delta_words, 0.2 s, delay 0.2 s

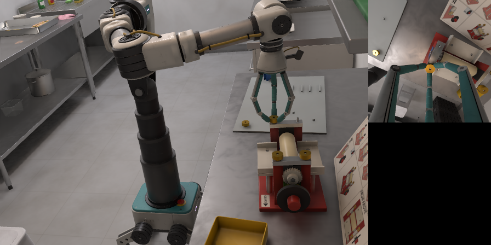R 184 554 1032, 0 100 0, -25 -1 -97, 21, tips 0 -15 199, 15 10 199, -15 8 200. Base. Camera 727, -6 46 89, 99 13 0

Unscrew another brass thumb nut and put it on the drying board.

R left 1 up 2 ccw 60 close 15t500515495i479484490m524491491 B500500500
